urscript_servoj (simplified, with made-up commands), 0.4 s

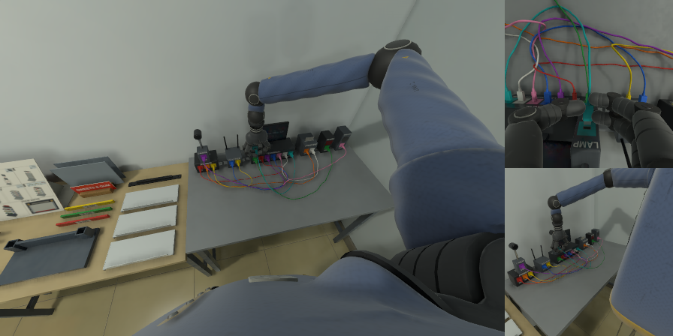R joints 95 33 -112 99 -71 -3 68, 782 -183 922, 5 -4 -100, 4 100 -4, 6, tips 0 -17 158, 15 9 160, -15 15 160. Torso joints 795. Base. Head -12 50. Camera 134 -22 1606, 62 -13 -77, -21 -98 0
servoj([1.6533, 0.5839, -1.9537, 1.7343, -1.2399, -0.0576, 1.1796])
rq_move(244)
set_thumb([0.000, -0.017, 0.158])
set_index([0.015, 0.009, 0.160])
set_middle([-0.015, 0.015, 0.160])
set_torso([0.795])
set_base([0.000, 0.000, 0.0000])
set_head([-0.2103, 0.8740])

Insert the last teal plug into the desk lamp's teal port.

servoj([1.6514, 0.5820, -1.9546, 1.7284, -1.2373, -0.0627, 1.1733])
rq_move(255)
set_thumb([0.000, 0.004, 0.144])
set_index([0.015, -0.009, 0.149])
set_middle([-0.015, -0.003, 0.150])
set_base([0.000, 0.000, -0.0002])
